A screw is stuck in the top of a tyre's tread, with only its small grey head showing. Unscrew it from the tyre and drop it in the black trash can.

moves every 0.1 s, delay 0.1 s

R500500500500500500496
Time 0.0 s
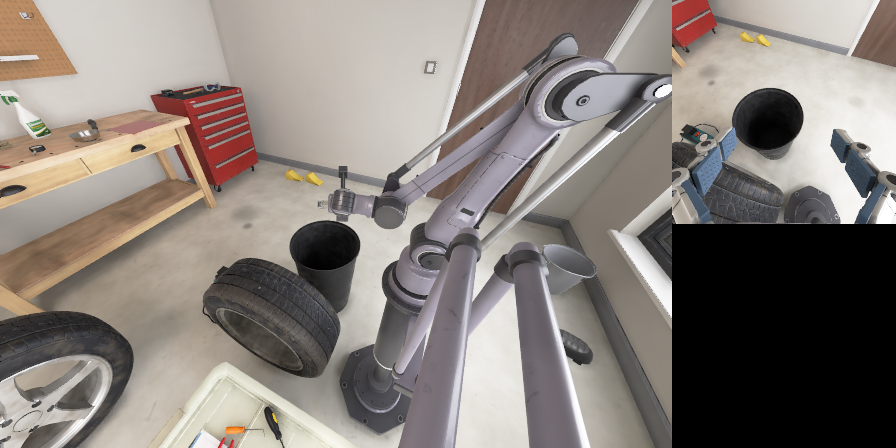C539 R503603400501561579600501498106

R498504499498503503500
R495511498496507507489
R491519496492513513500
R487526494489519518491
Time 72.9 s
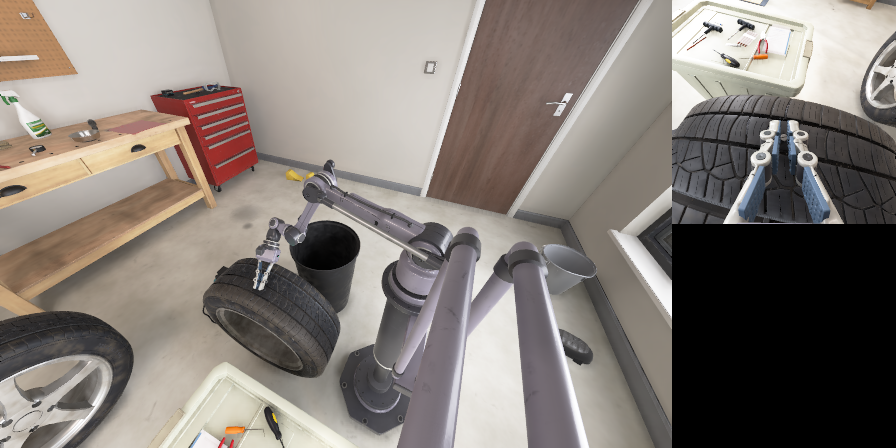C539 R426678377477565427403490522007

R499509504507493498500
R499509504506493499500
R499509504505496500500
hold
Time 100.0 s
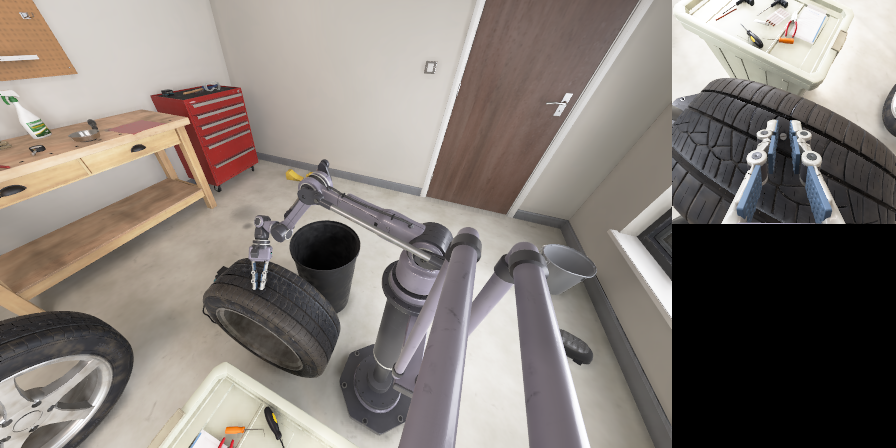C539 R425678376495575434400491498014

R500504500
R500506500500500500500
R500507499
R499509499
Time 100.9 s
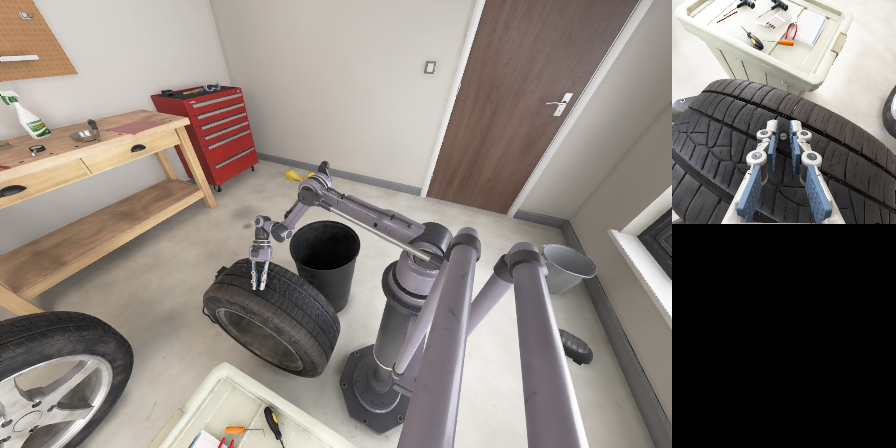C539 R425678376495574433400491498014

R499510498502500500493
R499510498501500500493
R500510498501500500494
R500510498502500500494
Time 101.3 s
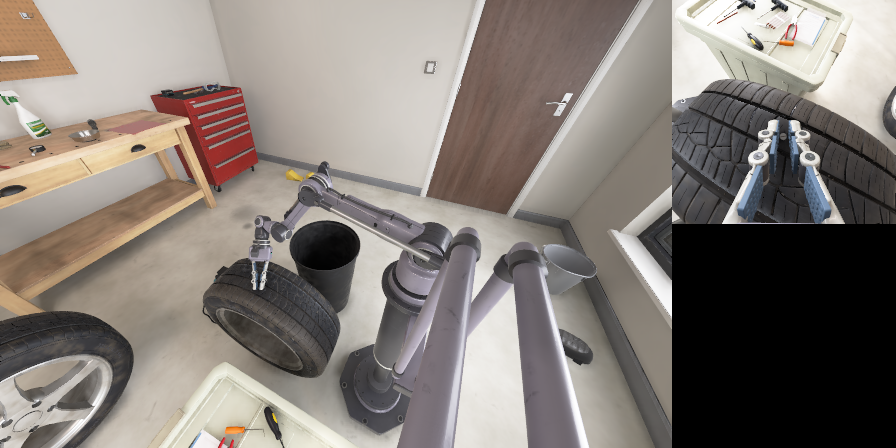C539 R425678376495573432400491498010

R500510498502500500495
hold
hold
hold
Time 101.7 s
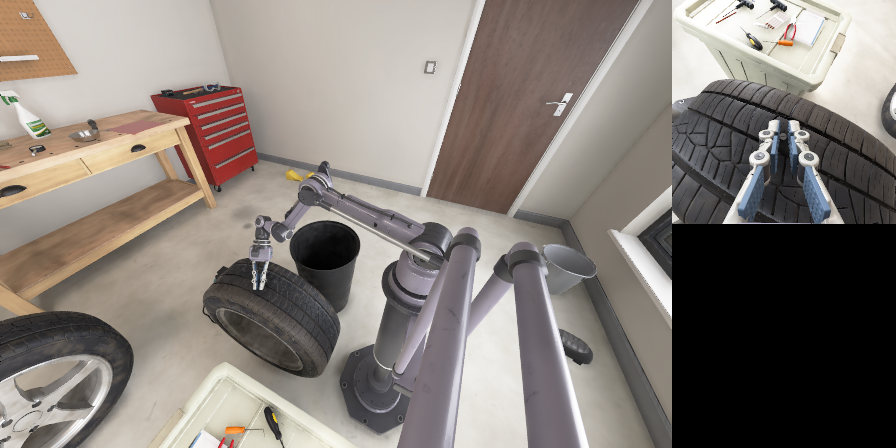C539 R425678376494573432400491498010

hold
R499510498503497500500
R499510498504494500500
R499510498505494500500
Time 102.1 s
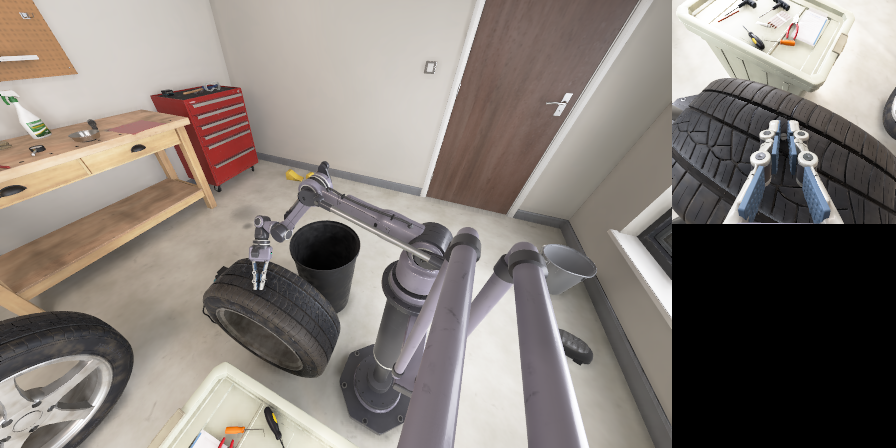C539 R425678376496574433401491495008

R499510498504494500500
R499510498503496499500
hold
hold
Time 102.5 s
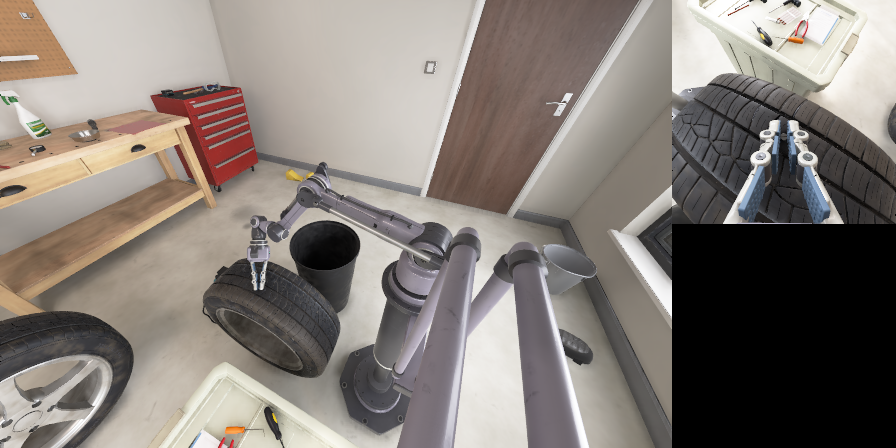C539 R425678376501576435401491488008

R499510498501502500500
R499510499500505500500
R499510499499506500500
R499510499499506500500
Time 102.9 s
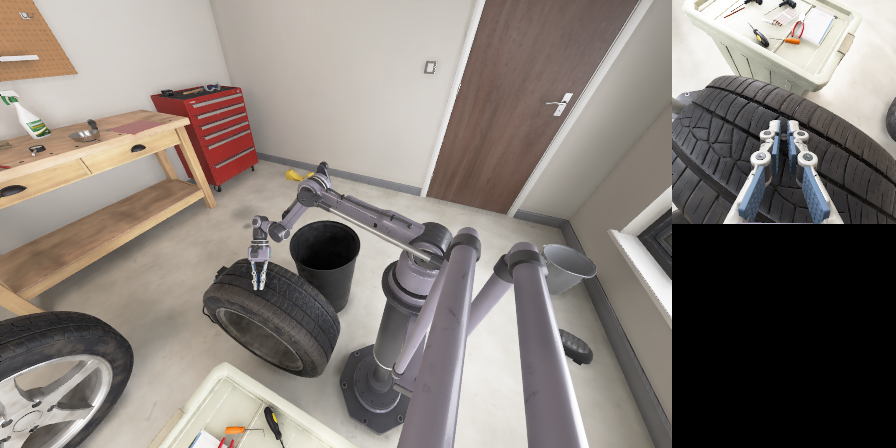C539 R425678376499575434401491492008

hold
hold
R499510498503498500500
R499510498505495500500
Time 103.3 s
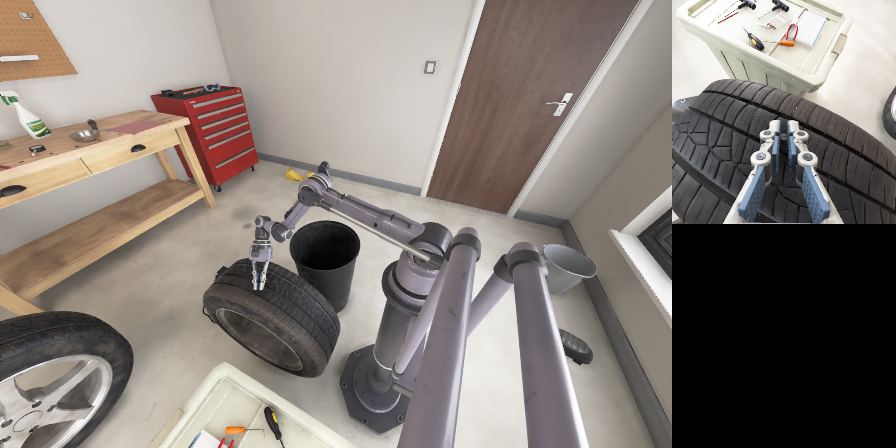C539 R425678376496574432400491497007

R499510498505493500500
R499510498505492500500
R499510498505492500500
R499510498505493500500
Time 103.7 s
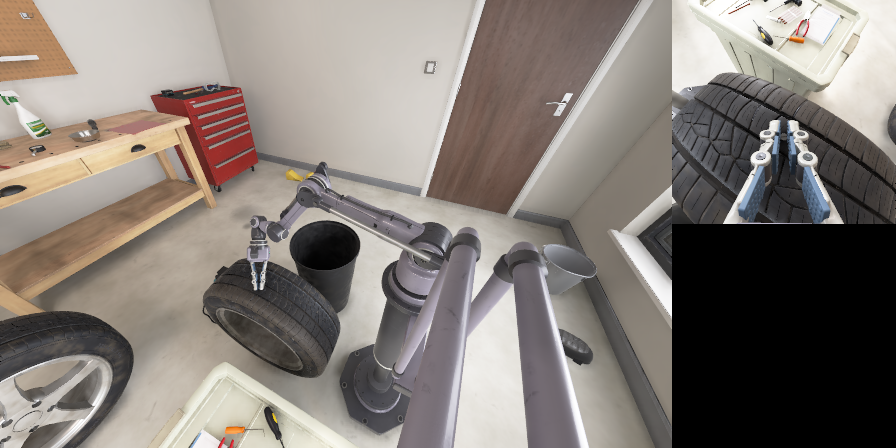C539 R425678376501576435401491488008

hold
hold
R499510499500501501500
R500510499499503502500
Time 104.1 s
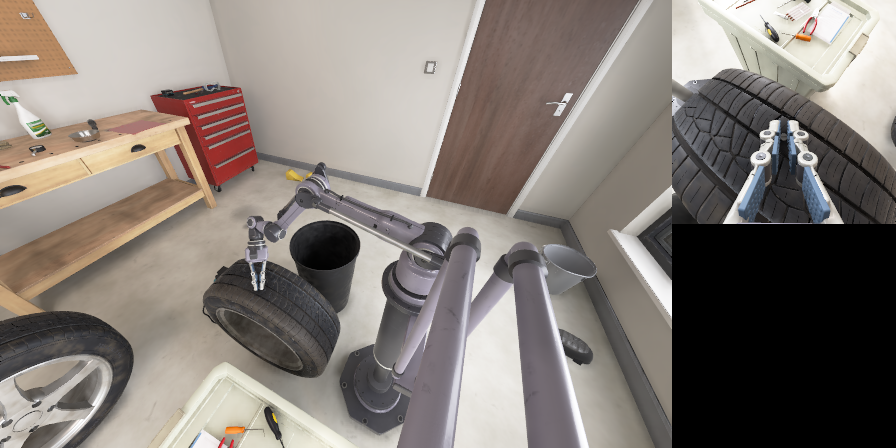C539 R425678376505578438402491482008

R500510499500504502500
R499510499500505501500
R499510499500505501500
R499510499500505501500
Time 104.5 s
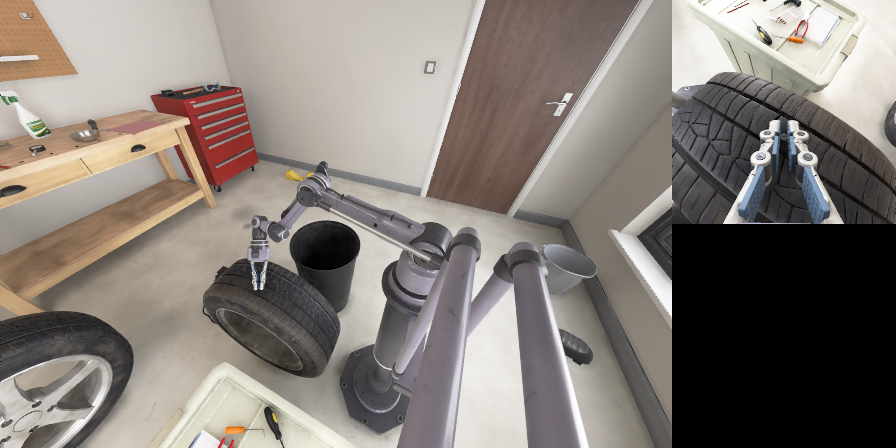C539 R426678376499576435401489489008

hold
R499510499501501500500
hold
hold
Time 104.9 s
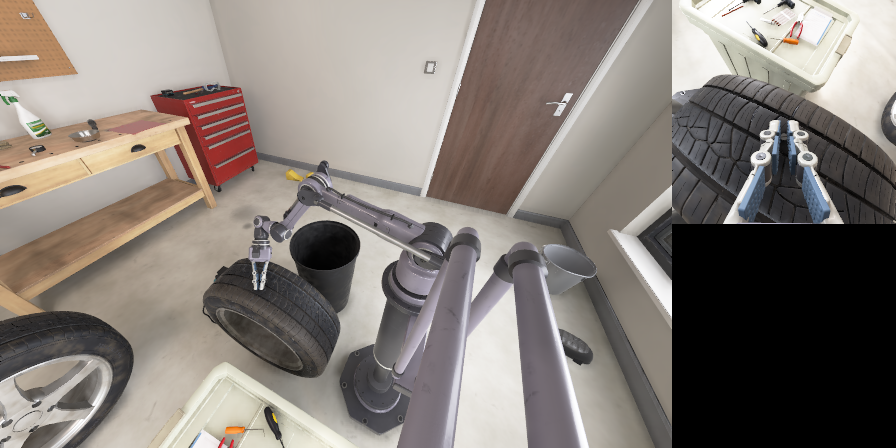C539 R426678376497575434401489492007

R499510499503498500500
R499510498504496500500
R499510499504495500500
R499510499503495500500
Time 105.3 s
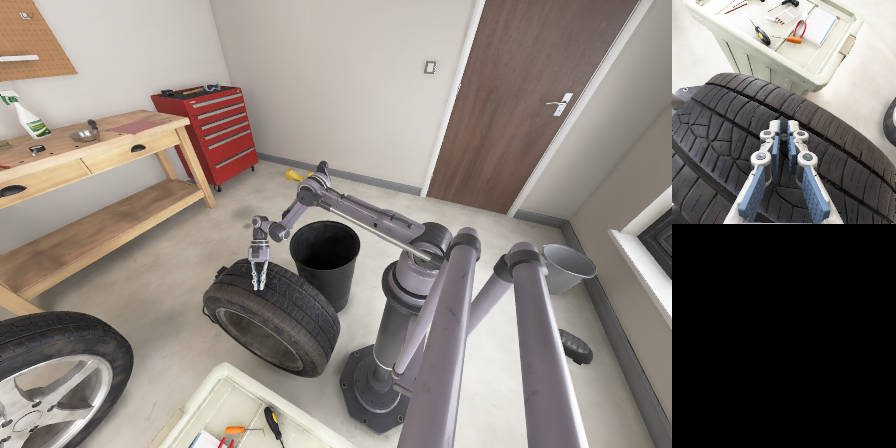C539 R426678376499576435401489488007

hold
hold
R499510499503497500500
R499510499504495500500
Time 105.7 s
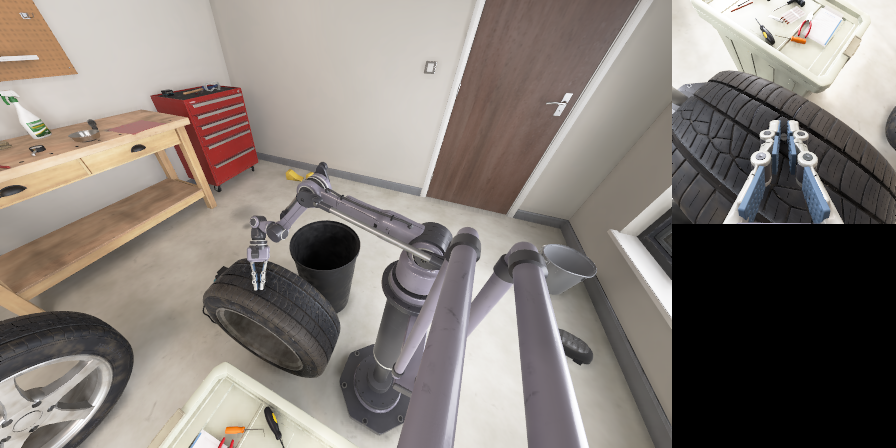C539 R425678376502576436402489485008

R499510499505495501500
R499510499504496501500
R499510499503497501500
hold
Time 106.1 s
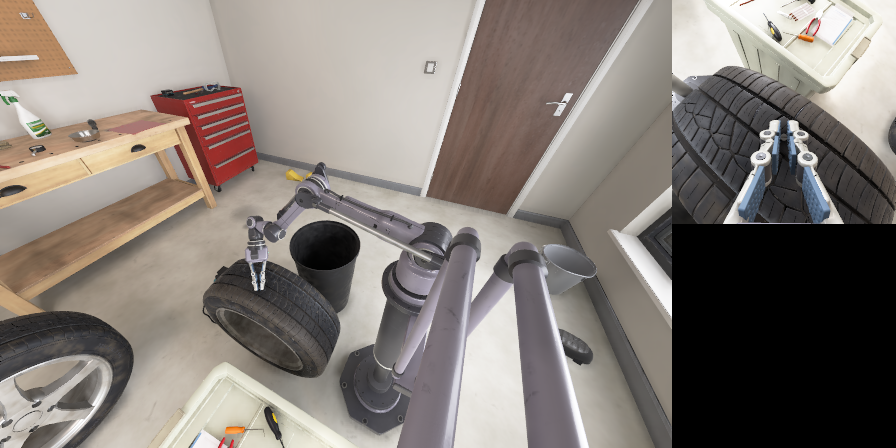C539 R425678376506578438403489478007

hold
R499510499501502500500
R499510500500505499500
R499510500500507498500
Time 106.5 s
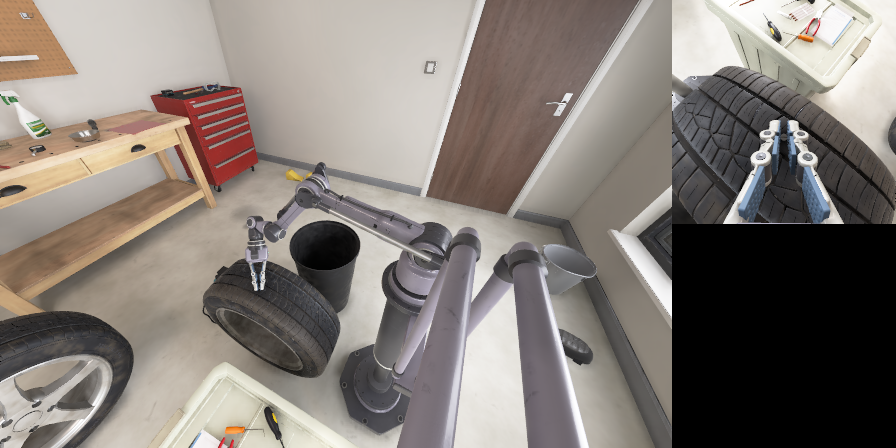C539 R425678376505578438403489479007

R499510500500507498500
R499510500500507498500
R499510500500507497500
hold
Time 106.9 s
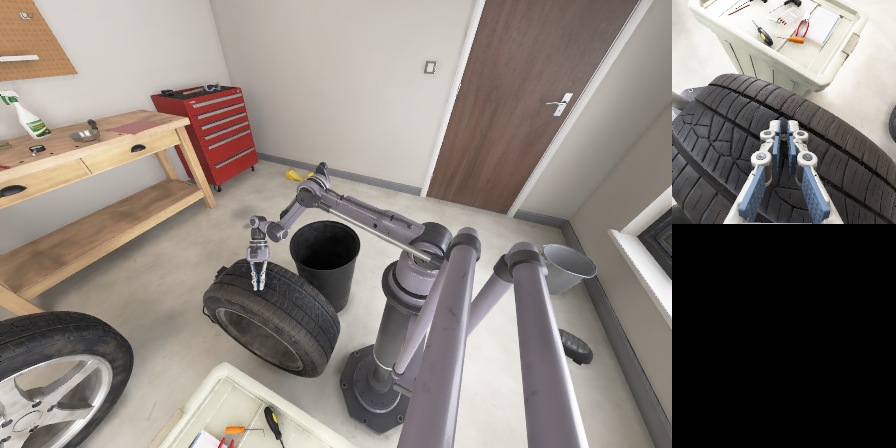C539 R425678376501576435401492488007

R499510500501502499500
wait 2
R500509501
R500509503503500500500
R500509503503498500500
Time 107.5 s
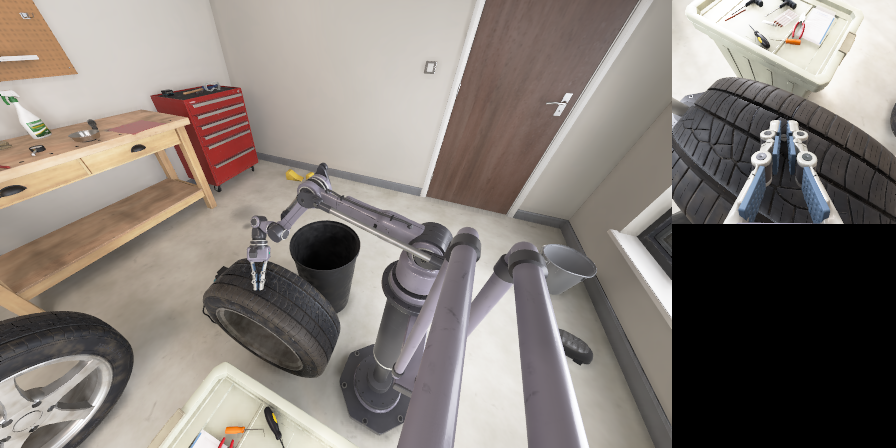C539 R425678376500575434400494492007

R500508503504496500500
R500508503505496500500
R500508503505496500500
R500508504504497500500
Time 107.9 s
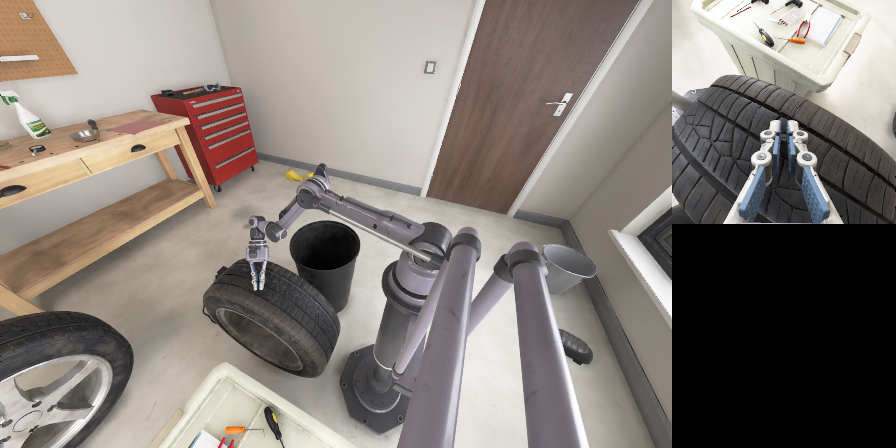C539 R425678376503576435401494487007

hold
hold
R500505502502500501507
R500502501502501503500
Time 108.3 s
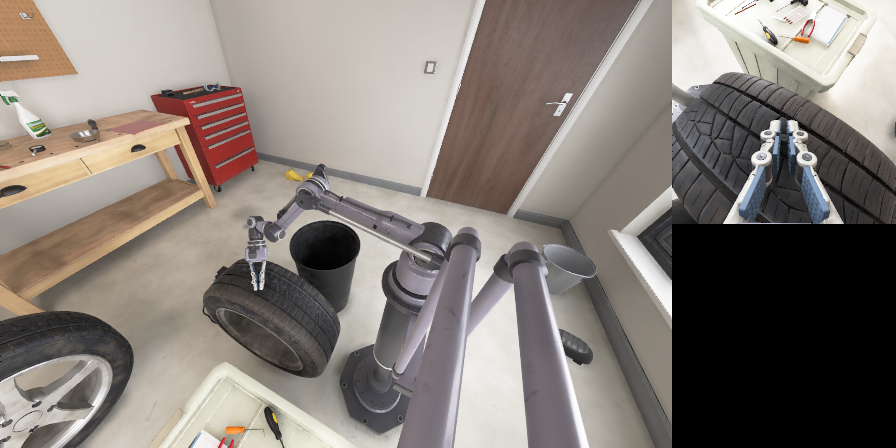C539 R425678376505577436401494484006

R501500501502507502500
R501497502502512501500
R500497501501514501500
R500499500500514501500
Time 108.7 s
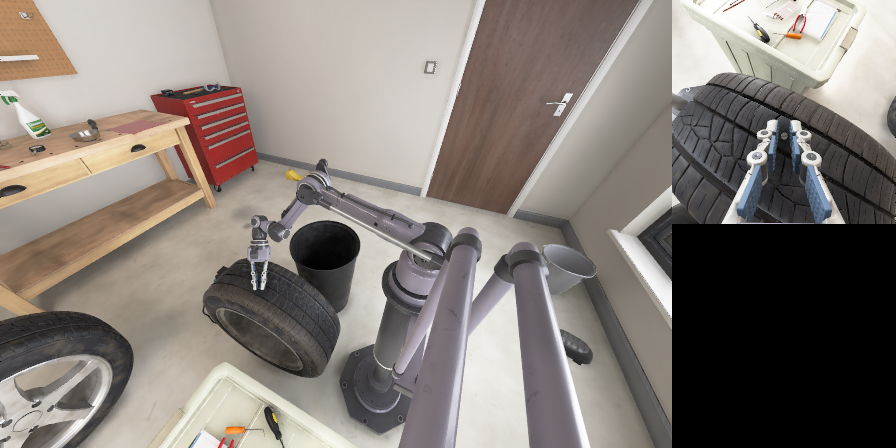C539 R426678376499578437401492491014

R500501500500509500500
R500502500
R500503499
R500503500
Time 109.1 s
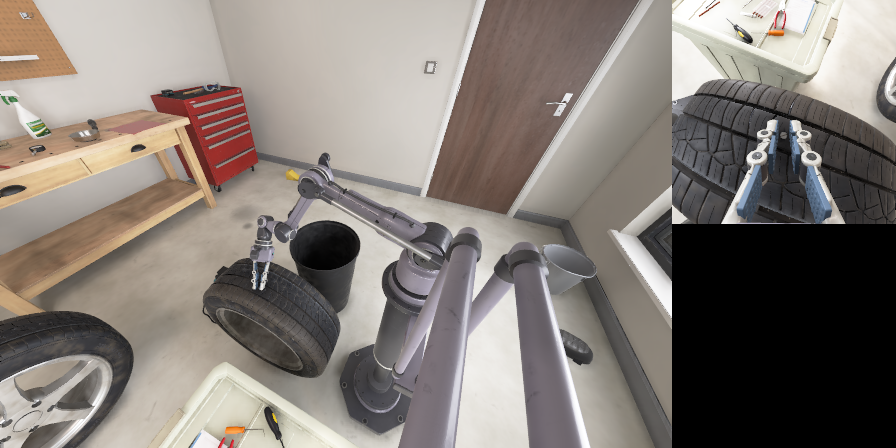C539 R426678376488578439401491508014

R500504500
R500506499
R499507499
R499509498
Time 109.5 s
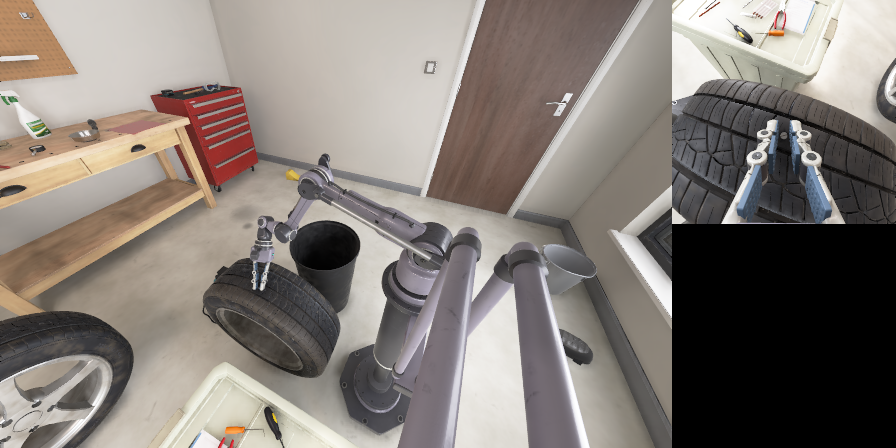C539 R426678376488578438401491507014

hold
R499510497
hold
hold
R499510497501500500493
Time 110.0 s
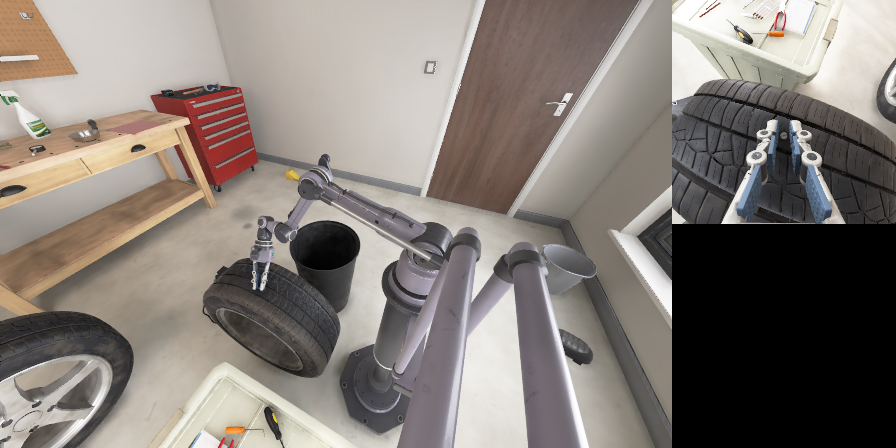C539 R425678376488578438401491507014

R499510497501500500493
R499510497502500500493
hold
hold
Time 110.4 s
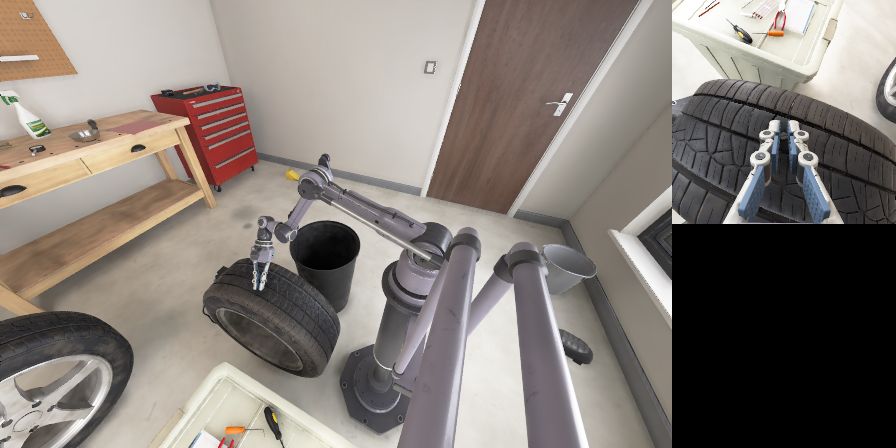C539 R425678376488578438401491508008

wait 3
R499510498501497500500
R499510498501496500500
R499510498501495500500
R499510498502495499500
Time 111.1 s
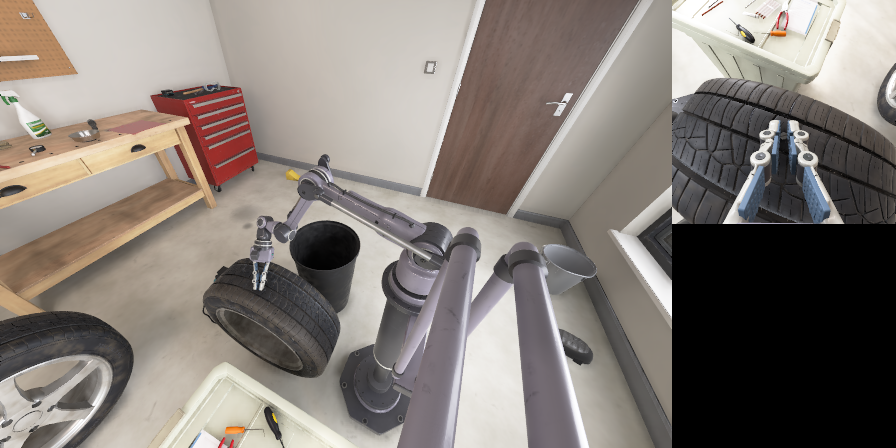C539 R425678376489578438401491505008

hold
hold
R499510498501497500500
R499510498501496500500
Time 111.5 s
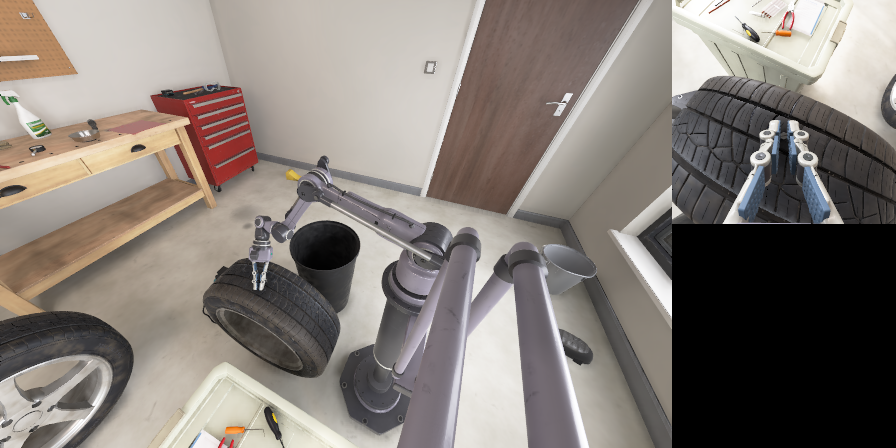C539 R425678376493578438400491501008

R499510498502495500500
R499510498502495500500
R499510498502497500500
hold
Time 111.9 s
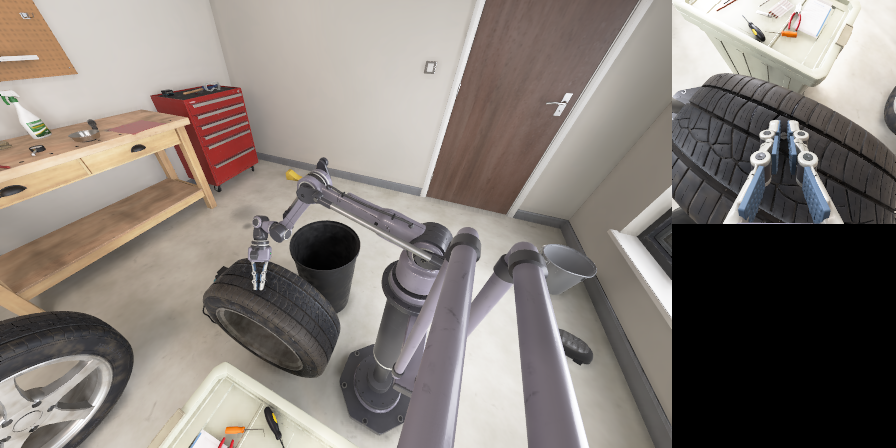C539 R425678376496578438401491495008

hold
R499510498502497500500
R499510498502495500500
R499510498502495500500
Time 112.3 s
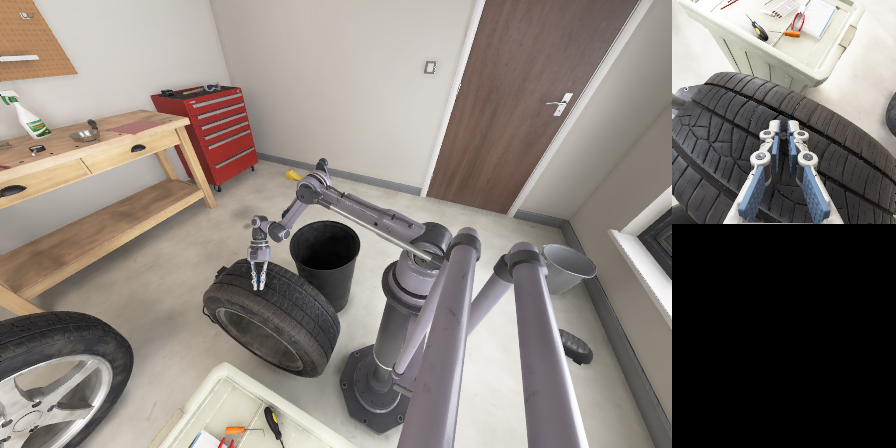C539 R425678376499579438401491491008

R499510498502496500500
R499510498502497500500
hold
R499510499501499500500
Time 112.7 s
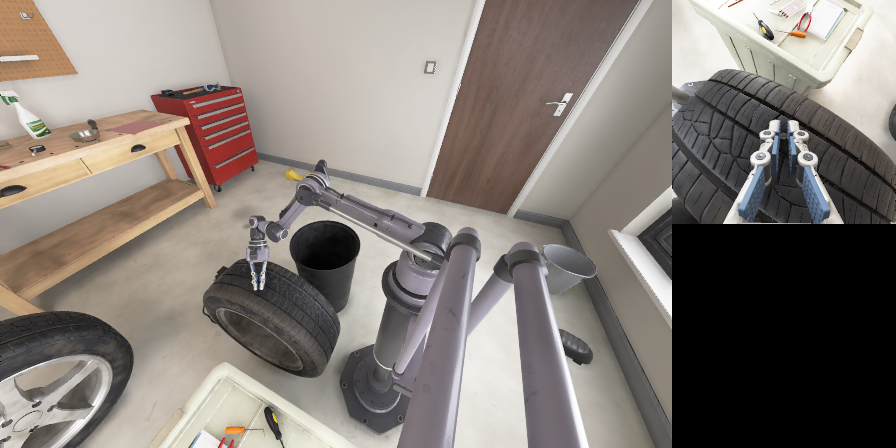C539 R425678376501579439401492487008

hold
hold
R499510498502498500500
R499510498502496500500
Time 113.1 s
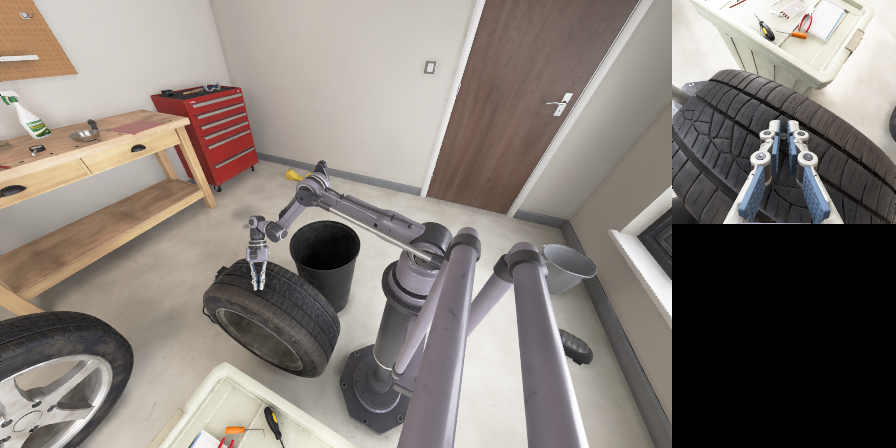C539 R425678376502579438401492486008

R499510498502496500500
R499510499502496500500
hold
hold
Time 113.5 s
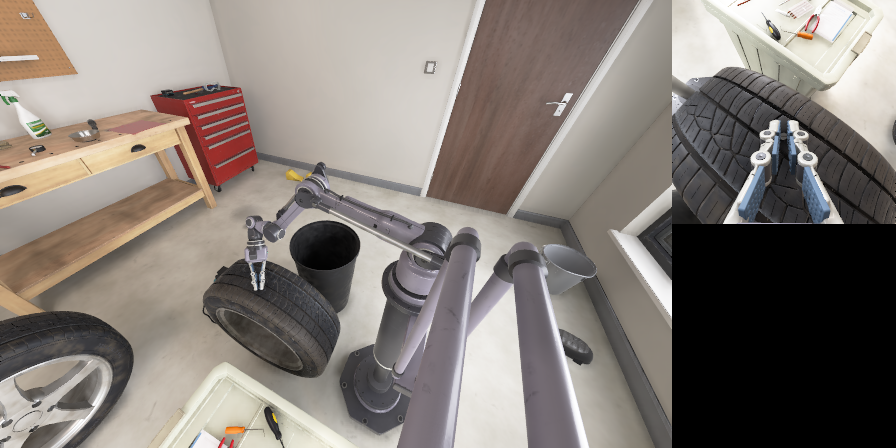C539 R425678376506579439402492481008

R499510499502497500500
R499510500502496500500
R499510500503496501500
R499510500503495501500
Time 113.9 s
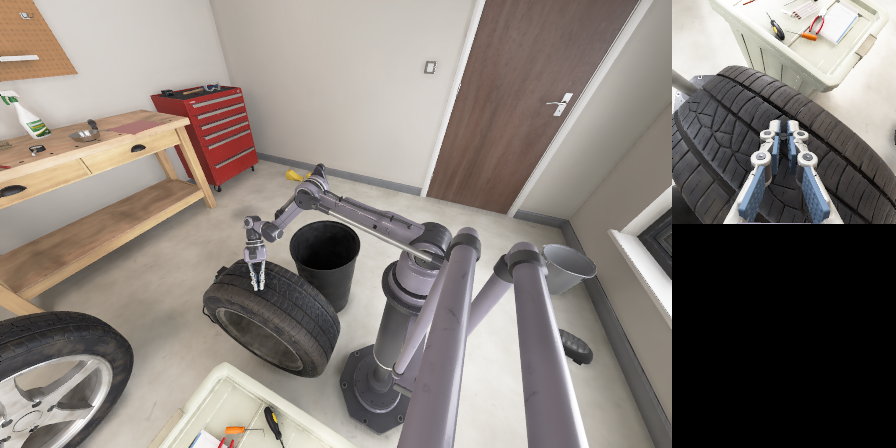C539 R425678376509579440403492476007

hold
hold
R499510500503498501500
R499510500504496501500
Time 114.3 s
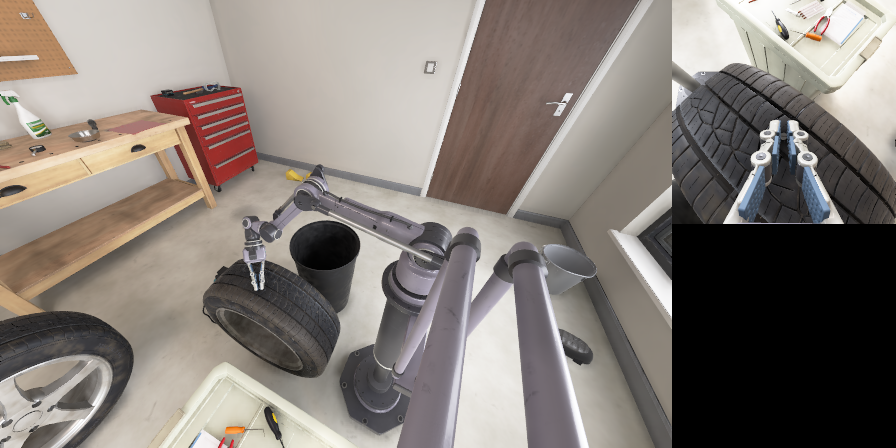C539 R425678376511580441404492472007

R499510499504495501500
R499510500504496501500
hold
R499510500502499501500
